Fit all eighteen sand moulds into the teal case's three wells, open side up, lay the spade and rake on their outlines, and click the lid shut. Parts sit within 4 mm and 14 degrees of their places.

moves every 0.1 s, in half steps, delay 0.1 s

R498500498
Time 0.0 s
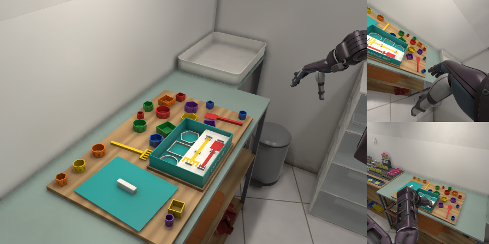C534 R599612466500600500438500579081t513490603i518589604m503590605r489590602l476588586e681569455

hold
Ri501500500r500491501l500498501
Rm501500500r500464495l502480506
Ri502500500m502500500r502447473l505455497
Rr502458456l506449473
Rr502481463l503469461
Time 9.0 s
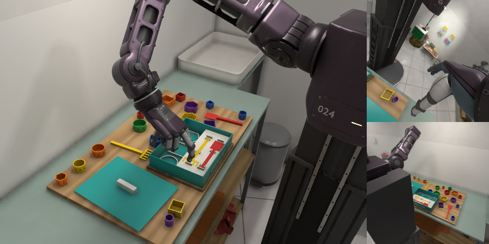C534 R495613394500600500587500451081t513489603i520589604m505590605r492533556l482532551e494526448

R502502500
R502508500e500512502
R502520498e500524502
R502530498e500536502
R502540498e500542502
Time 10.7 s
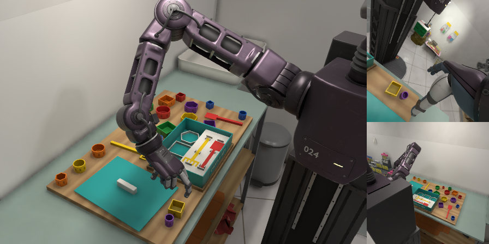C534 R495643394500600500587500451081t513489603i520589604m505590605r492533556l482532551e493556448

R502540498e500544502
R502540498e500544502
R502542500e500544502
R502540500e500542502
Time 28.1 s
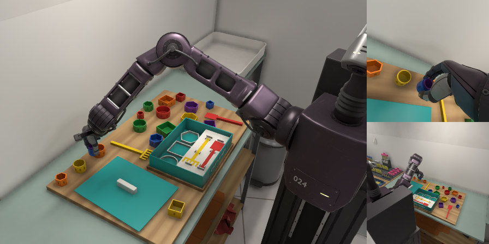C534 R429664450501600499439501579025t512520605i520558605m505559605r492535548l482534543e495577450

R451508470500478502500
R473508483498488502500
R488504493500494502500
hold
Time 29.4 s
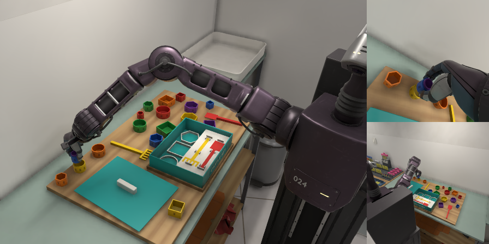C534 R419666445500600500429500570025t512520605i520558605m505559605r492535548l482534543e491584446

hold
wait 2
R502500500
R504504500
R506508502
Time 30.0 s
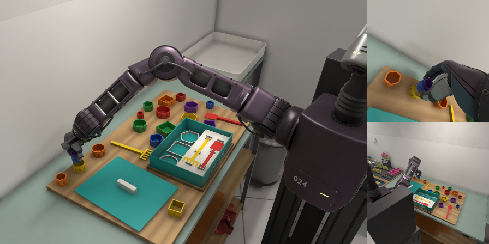C534 R419666445500600500429500570025t512520605i520558605m505559605r492535548l482534543e491584446

R506510504
R506510504
R504510502
R502510500
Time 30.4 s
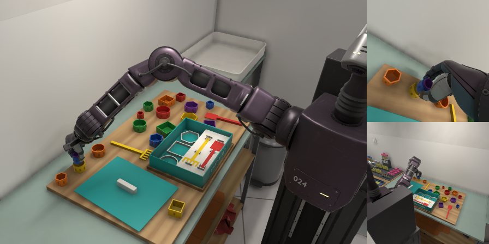C534 R420668446500600500429500570025t512520605i520558605m505559605r492535548l482534543e490585447

R502510498
R502510498
R502510498
R502510500
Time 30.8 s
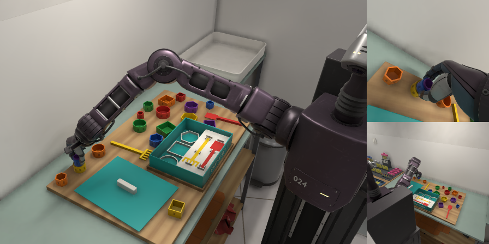C534 R420671446501600500428500570025t512520605i520558605m505559605r492535548l482534543e490586446

hold
hold
hold
Rt500507498i500497499m500497499
Rt500501500i500499500m500499500
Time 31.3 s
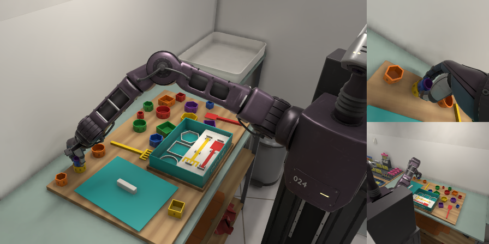C534 R420672446500600500429500570025t512520605i520558605m505559605r492535548l482534543e489587446

Rt500498500i500502500m500502500
Rt500496500i500504500m500504500
Rt500491500i500509500m500509500r500500501l500500501
Rt500491500i500509500m500509500r500498503l500499503
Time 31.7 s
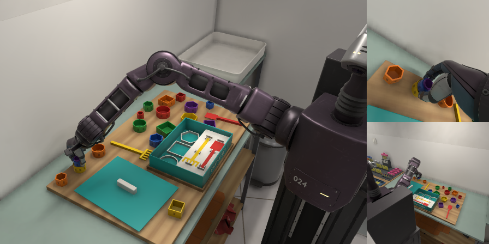C534 R420672446500600500429500570030t512518605i520560605m505561605r492535548l482534543e489587446

Rm500506500r500499505
Rt500498500m500502500l500499504
Rr500500502
Rr500500502l500500503
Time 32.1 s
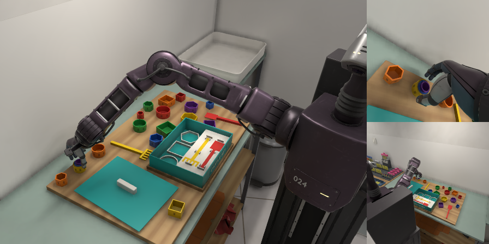C534 R420672446500600500429500570047t512509605i520569605m506569605r492534552l482533547e489587446

R502506500500500502500
R504522500r500500502
R504528502
R502518502
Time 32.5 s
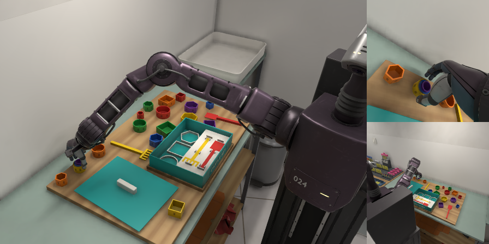C534 R420674446500600500428500570047t512509605i520569605m506569605r492534554l482533549e489588445

hold
hold
hold
Rt501505500i500495500m500495500
hold
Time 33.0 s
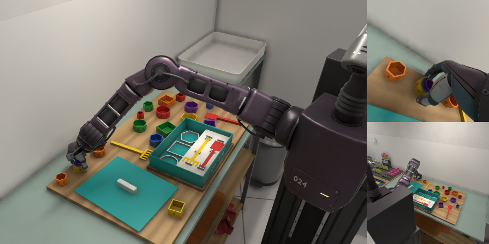C534 R420677446500600500429500570047t512509605i520569605m506569605r492534555l482533549e488590445

Ri500495500m500495500
Rt500504500i500495500m500495500
Rt500504500i500495500m500495500
Rt500500499i500495500m500495500
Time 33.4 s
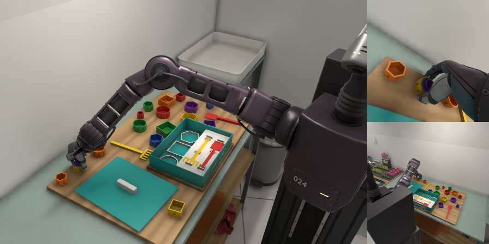C534 R420677446500600500429500570036t513514605i520563605m505563605r492534555l482533549e488590445

Rt500503500i499499500m500499500
Rt500509499i499498500m500498499r500500499l501500499
Rt501515497i499497499m500497498r500500497l501500498
Ri499495499m500495498
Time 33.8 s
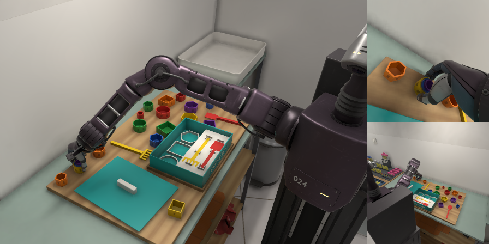C534 R420677446500600500429500570034t513514605i520561606m506562606r492534555l482533549e488590445

R504490502t501513497i499493498m500493498l500500498
R506470506500502500500t501512498i499492498m499492498r500500498l500500498
R513452513500506500500r500500498
R519440529500512500500r500500498l501501498
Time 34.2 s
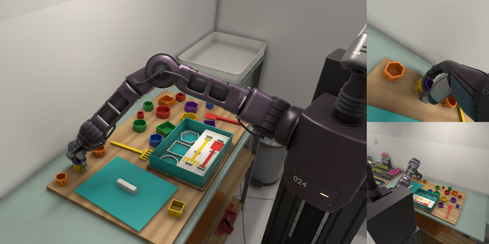C534 R420674447500600500429500570033t513516604i520561605m505562605r492534552l482533547e489588446

R528446545500516500500
R537468558500522500500r500500498l500500498e523470529
R541490564500526500500
R537498558500524500500
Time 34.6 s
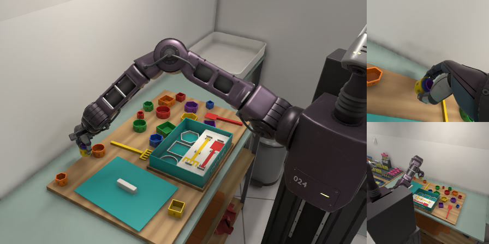C534 R425665455499600499437500578033t513516604i520561605m505561605r492534550l483534545e494581452

R530502547502518498500r499501499l500501499
R519504527502510498500
R511506512500506500500
R504502504
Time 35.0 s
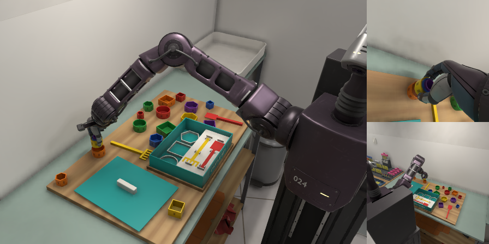C534 R431665465500600500448500585033t513516604i520561605m505561605r491535548l482534543e497579456

Rt500513498m501494499r500501499l500501500
R502498500
hold
hold
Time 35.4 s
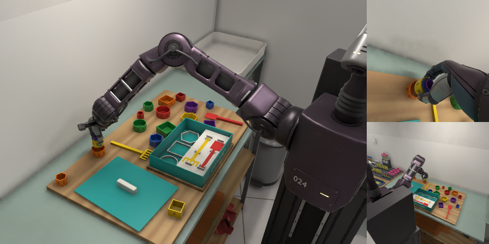C534 R432665466500600499449500586033t512516604i520561605m505561605r491535547l482535543e497579456

hold
hold
R502500498
R500506498502500500500
R500510500
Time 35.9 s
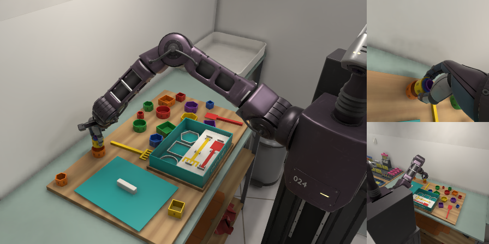C534 R432666466500600500449500586033t512516604i520561605m506561606r491536547l482535543e497579456

R500510500
R500510500
R502510498t502514498m499493498r500501499
R502510498
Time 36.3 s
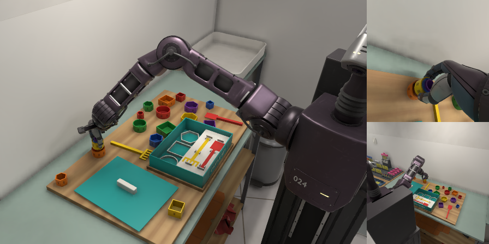C534 R431668466500600500449500586033t512516605i520561605m506561606r491536547l482535543e496581456

R502510498
R502510500
R500510500
R500510500
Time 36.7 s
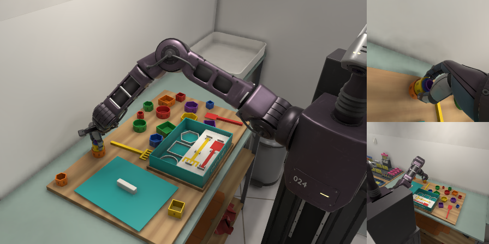C534 R431671466500600500449500586032t513516605i520561605m505561605r492536547l482535543e495582456

R502508498
R502502498
hold
hold
Rt500509499i500496500m500496499
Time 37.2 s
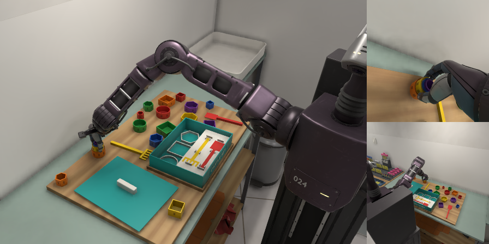C534 R431672466500600500449500586032t513516605i520561605m505561605r492536547l482535543e495584456

Rt500503500i500499500m500499500
Rt500499500i500501500m500501500
Rt500497500i500503500m500504500
Rt500495500i500506500m500506500r500500501
